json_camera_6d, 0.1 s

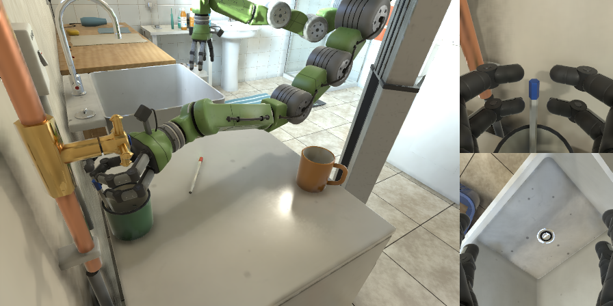R -116 -384 1110, -4 83 56, -27 53 -80, 126, tips 18 -74 147, 18 74 147, -18 74 147, -18 -74 147. L -227 52 438, -65 51 -57, -76 -38 53, 22, tips 18 19 131, 18 -19 131, -18 -19 131, -18 19 131. Camera 1291, 5 -83 -56
{"right": {"position": [-0.116, -0.384, 1.110], "rotation": [0.962, 0.186, -0.199, -0.269, 0.530, -0.804], "gripper": 0.126, "thumb": [0.018, -0.074, 0.147], "index": [0.018, 0.074, 0.147], "middle": [-0.018, 0.074, 0.147], "ring": [-0.018, -0.074, 0.147]}, "left": {"position": [-0.227, 0.052, 0.438], "rotation": [-0.054, -0.774, -0.631, -0.758, -0.380, 0.531], "gripper": 0.022, "thumb": [0.018, 0.019, 0.131], "index": [0.018, -0.019, 0.131], "middle": [-0.018, -0.019, 0.131], "ring": [-0.018, 0.019, 0.131]}}

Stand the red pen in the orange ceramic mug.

{"right": {"position": [-0.116, -0.384, 1.111], "rotation": [0.962, 0.187, -0.198, -0.269, 0.529, -0.805], "gripper": 0.126, "thumb": [0.018, -0.074, 0.147], "index": [0.018, 0.074, 0.147], "middle": [-0.018, 0.074, 0.147], "ring": [-0.018, -0.074, 0.147]}, "left": {"position": [-0.225, 0.048, 0.439], "rotation": [-0.055, -0.774, -0.630, -0.758, -0.379, 0.531], "gripper": 0.024, "thumb": [0.018, 0.019, 0.131], "index": [0.018, -0.020, 0.131], "middle": [-0.018, -0.020, 0.131], "ring": [-0.018, 0.020, 0.131]}}
